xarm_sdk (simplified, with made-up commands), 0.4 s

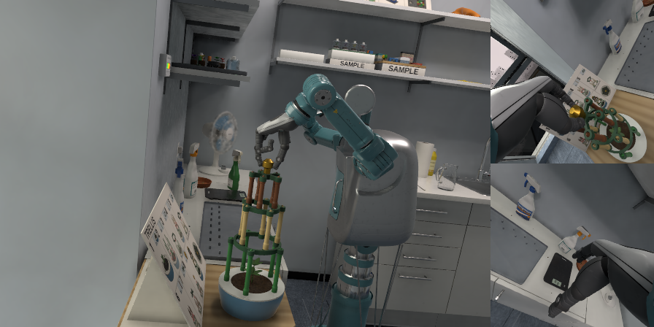R 411 -290 347, 0 0 -100, 100 0 0, 96, tips 15 -12 123, 21 106 124, 4 106 125. L 434 621 406, 0 0 -100, -96 28 0, 14, tips 16 -26 124, 15 -66 125, 7 -45 63. Base. Camera 431 1641 607, 6 -98 -20, -99 -8 12
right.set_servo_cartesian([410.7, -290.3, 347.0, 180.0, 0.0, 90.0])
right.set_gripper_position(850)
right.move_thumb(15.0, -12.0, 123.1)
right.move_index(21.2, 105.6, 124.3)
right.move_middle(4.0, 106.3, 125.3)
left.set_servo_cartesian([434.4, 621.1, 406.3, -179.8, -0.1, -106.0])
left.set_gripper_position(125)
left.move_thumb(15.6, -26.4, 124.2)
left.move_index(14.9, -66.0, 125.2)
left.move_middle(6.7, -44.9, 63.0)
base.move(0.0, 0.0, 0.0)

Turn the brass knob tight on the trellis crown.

right.set_servo_cartesian([410.6, -290.4, 347.0, 180.0, 0.0, 90.0])
left.set_servo_cartesian([433.9, 621.9, 406.2, -179.9, -0.1, -76.4])
left.set_gripper_position(167)
left.move_thumb(15.4, -23.5, 124.2)
left.move_index(14.7, -68.8, 125.2)
left.move_middle(6.7, -45.0, 63.0)
